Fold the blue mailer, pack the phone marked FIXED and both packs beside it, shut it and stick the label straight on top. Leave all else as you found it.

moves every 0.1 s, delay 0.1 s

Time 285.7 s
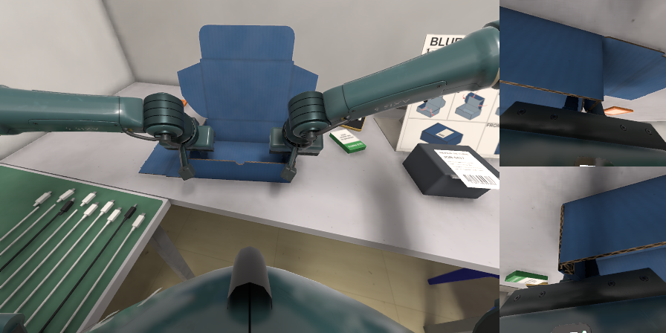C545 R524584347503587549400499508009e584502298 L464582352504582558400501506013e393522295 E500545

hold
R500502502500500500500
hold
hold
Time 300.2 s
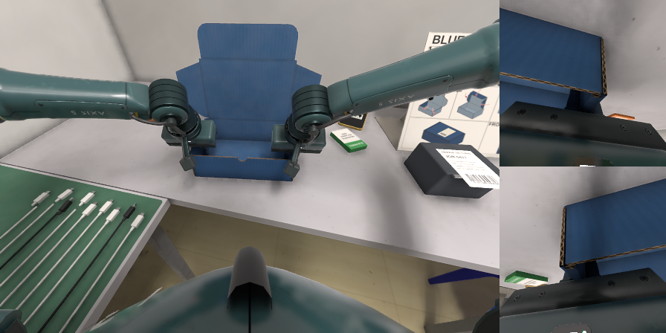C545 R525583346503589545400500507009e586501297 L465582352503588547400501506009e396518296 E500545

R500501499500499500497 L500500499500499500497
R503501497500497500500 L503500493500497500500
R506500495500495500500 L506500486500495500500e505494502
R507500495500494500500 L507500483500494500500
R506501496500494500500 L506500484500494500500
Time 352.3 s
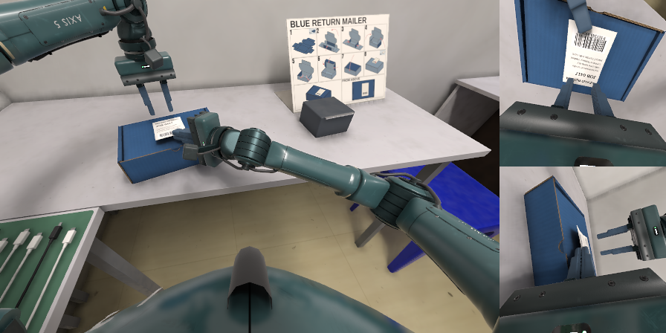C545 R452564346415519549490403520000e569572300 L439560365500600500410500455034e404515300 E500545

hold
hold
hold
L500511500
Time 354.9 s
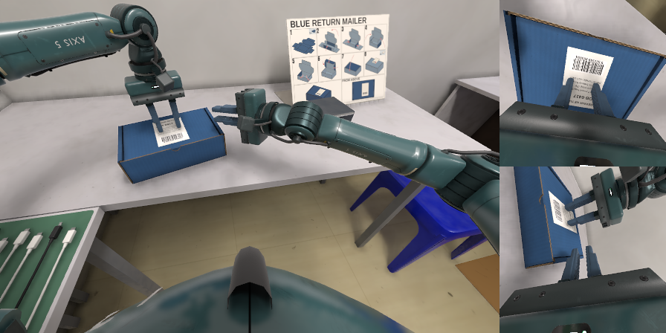C545 R478554355415519549490403521013e593554299 L444568356500600500410500455034e398516297 E500545

hold
L501499498
L502493493
L508493482
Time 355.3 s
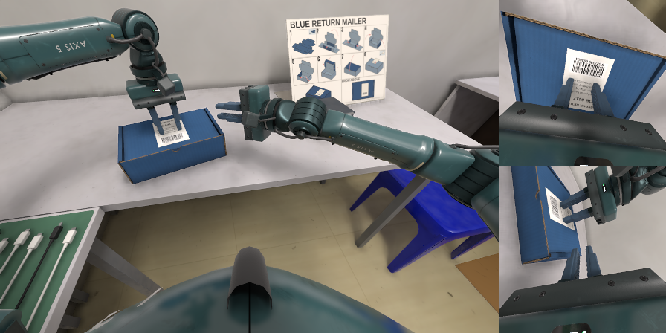C545 R478554356415519549490403521013e593554299 L445568355500600500410500455034e398516297 E500545

L512499474
L509508482
L504512494
L500509500
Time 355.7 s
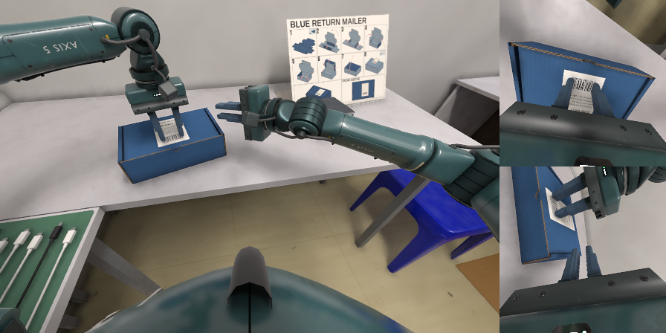C545 R478554356415519549490403521013e593554299 L448568348500600500410500456034e395516295 E500545

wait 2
L500507500
R500501501
hold
R500502502
hold
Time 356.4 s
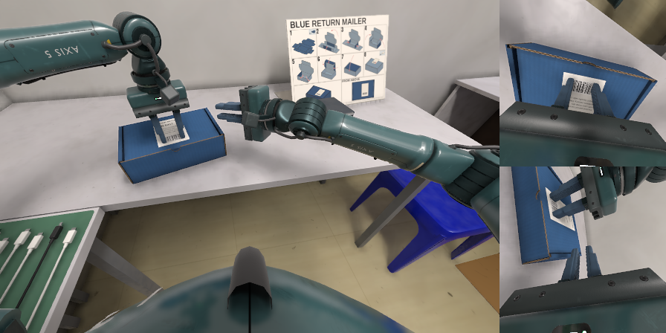C545 R478554356415519549490403520013e593554299 L449568348500600501410501455034e395516295 E500545

hold
hold
R501498501500500500509 L496486499499499500503
R503495502500500501519 L490467497500499499513
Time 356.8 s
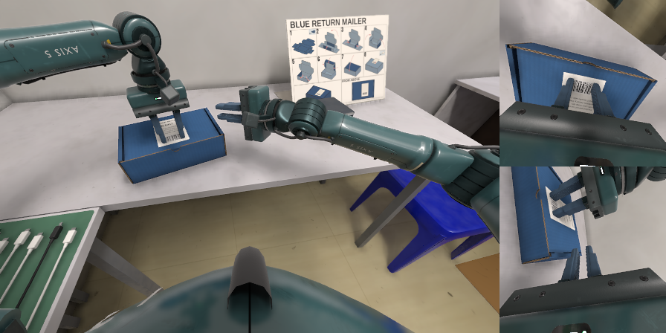C545 R478554356415519549490403521013e593554299 L448568348500600501411500455034e395516295 E500545

R505492502 L477461491503496498500
R505492502500500500519 L465470485504494497516
R504493502 L458475484505493496500
R503494502500500500510 L458476484505493496514e469499463
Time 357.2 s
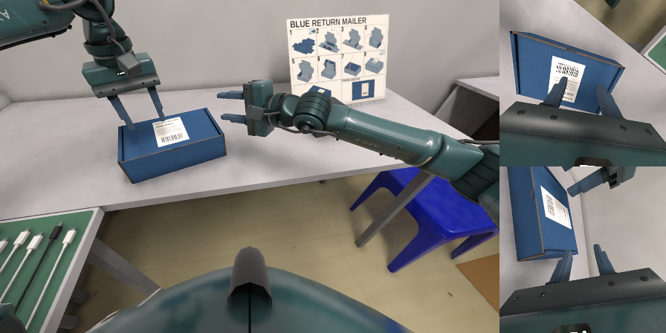C545 R481550357415519549491403521042e595550298 L434552342504600507415507448059e384513283 E500545

R504494502 L461478484504493496500
R504494502499500500510 L467482486504494497500
R504493503 L477488491503496498500
R504493502 L486493495501498499500
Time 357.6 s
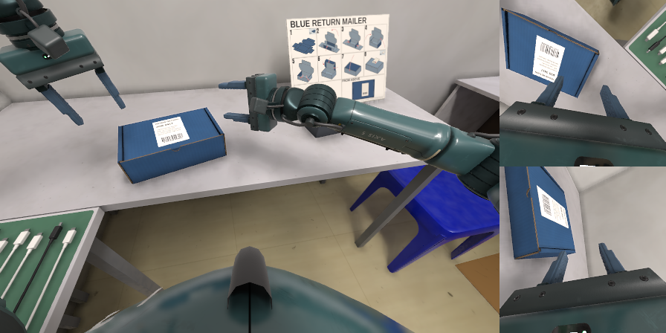C545 R482548358415519549491403521060e596548299 L421544336508599513420515442070e376514273 E500545

R503497501 L494497498
hold
R500500500
hold
hold
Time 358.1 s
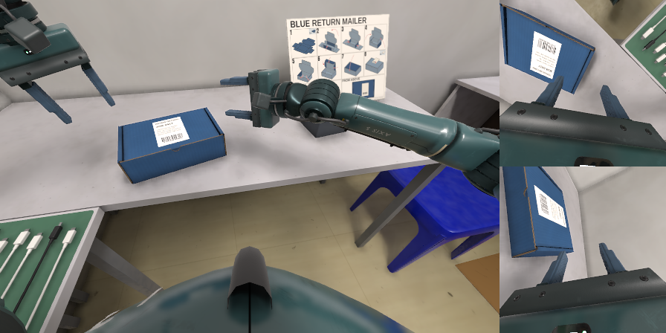C545 R483546359415519549491403521060e596546298 L418543335509599514420515441070e374514270 E500545

hold
hold
hold
R499500499
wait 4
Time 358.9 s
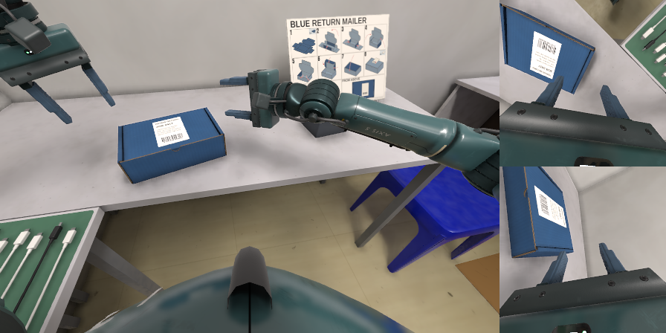C545 R483546358415519549491403521060e596546298 L418543335509599514420515441070e374514270 E500545

hold
hold
hold
hold
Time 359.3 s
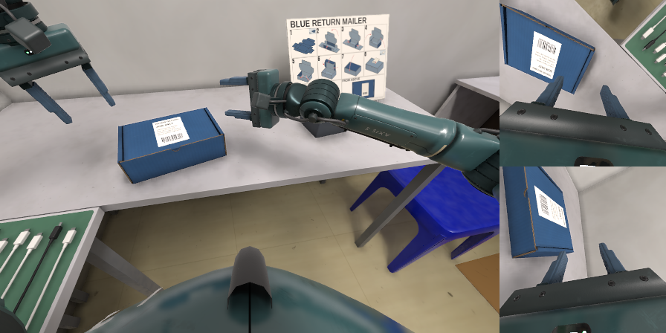C545 R483546358415519549491403521060e596546298 L418543335509599514420515441070e374514270 E500545

hold
hold
hold
hold
